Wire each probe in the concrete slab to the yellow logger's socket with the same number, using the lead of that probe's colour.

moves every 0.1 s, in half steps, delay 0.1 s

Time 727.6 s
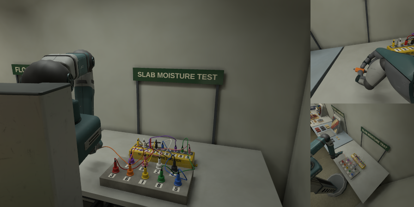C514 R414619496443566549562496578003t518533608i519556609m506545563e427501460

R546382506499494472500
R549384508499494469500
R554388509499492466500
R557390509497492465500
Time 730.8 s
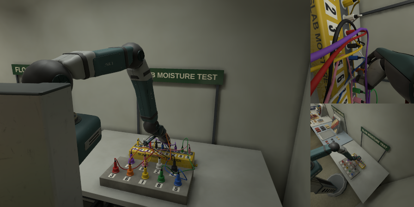C514 R522622511560579511490494599003t518533608i519556609m506545563e479498448

hold
R495502496497494495500
R492506494495490491500
R494508495496492492500
R498510499
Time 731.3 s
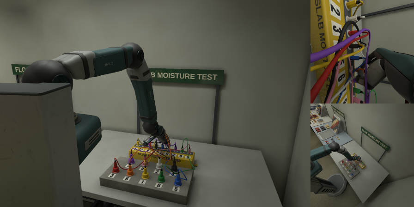C514 R521622511563576512485496599003t518533608i519556609m506545563e478499448

R500510500500500500500
R500510500
R500508500
R500506500
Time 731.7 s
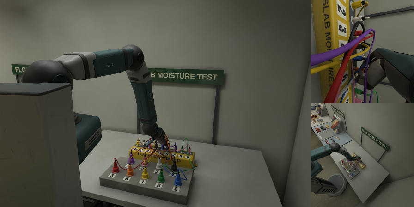C514 R521624511564576512485497599003t518533608i519556609m506545563e479500449

R500506500
hold
hold
hold
R500510497
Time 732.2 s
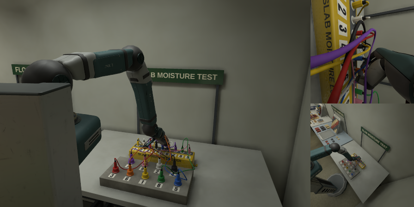C514 R521624511564576513485496599003t518533608i518556609m506545563e479501449

R500512497500502503500
R500514497
R500514497500502503500
R500518497500502503500
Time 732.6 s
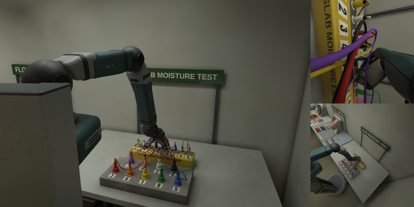C514 R521625511563576512486496599003t518533608i518556609m506545563e479502449

R500518497500502503500
R500518497
Rt504528479i506474479
hold
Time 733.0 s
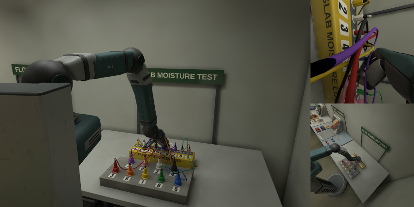C514 R522626511563577512487495599002t517534608i518557610m506545563e479503449

Ri507473477
R498510496
R498506499
R500502500500500500500t505528480i507473478
Rt504521487i505481485m500499502
R500500500t501505495i501497494m500500506
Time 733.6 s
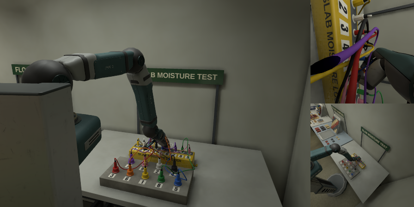C514 R522627511562577512487495599002t517534608i518557610m506545563e479503449

Rt500493498i499510497m500498508
Rt500491499i499512497m500499505
Rt500489501i498513499m500500503
Ri499506500m500500505
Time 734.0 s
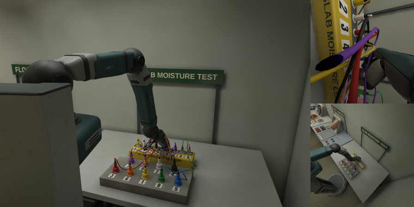C514 R522627511563577512487495599012t517528606i517566607m506543570e479503449

R500502500t500498501i500501501m500500504
R500496500t500501500
R489468501500498500500
R475434503500496500500
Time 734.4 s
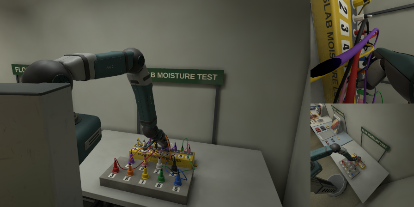C514 R521626511562577512487495599017t517524607i517569608m506543574e478500449

R467404500499498504500
R464388494498500509500
R453386491497500510500
R441390487497500513500
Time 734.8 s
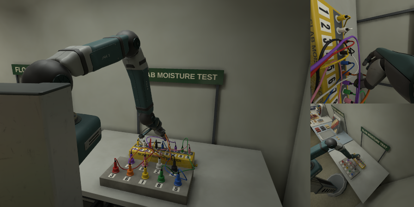C514 R514605511559579513485495599016t517525607i517569608m506544574e472478445

R426398485496498515500
R414406483496498515500
R404418480495496516500
R396430480494496518500
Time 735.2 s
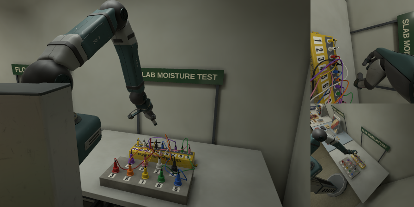C514 R497584507551585512484495599016t517525607i517569608m506544574e460457435

R389444479494494518500
R386456480494494518500
R394468480492494517500
R405480482492494514500
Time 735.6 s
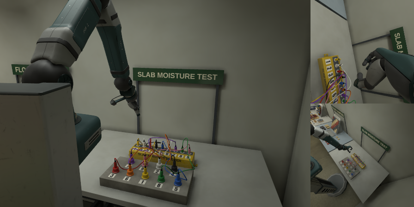C514 R477574503541591511481497598016t517525607i517569608m506544574e451448429

R424494486493496512500
R445502492493498509500
R468506498
R487502500498500503500
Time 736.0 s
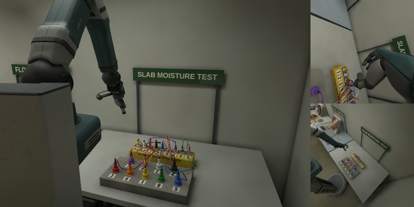C514 R461571499533594507478501598016t517525607i517569608m506544574e445444425

hold
hold
R499500502
hold
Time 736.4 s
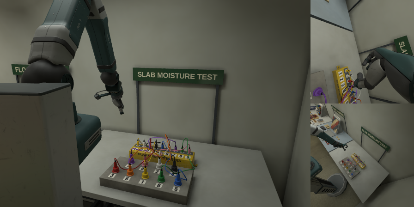C514 R459572499531595506478501598016t517525607i517569608m506544574e444444425

hold
R499502502
hold
hold
hold
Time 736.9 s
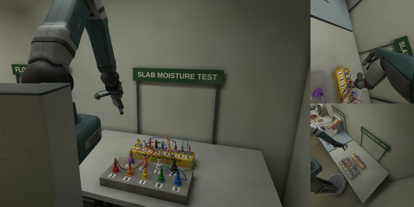C514 R459572499531595506478501597016t517525607i517569608m506544574e444444425

hold
hold
hold
hold
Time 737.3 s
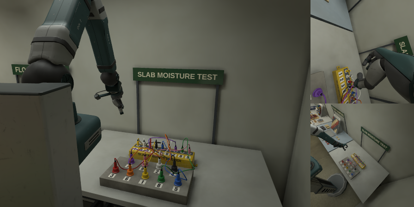C514 R459572499531595506478501597016t517525607i517569608m506544574e444444425

hold
hold
hold
hold
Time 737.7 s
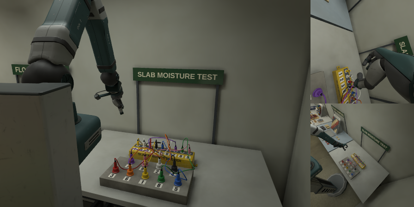C514 R459572499531595506478501597016t517525607i517569608m506544574e444444425

done
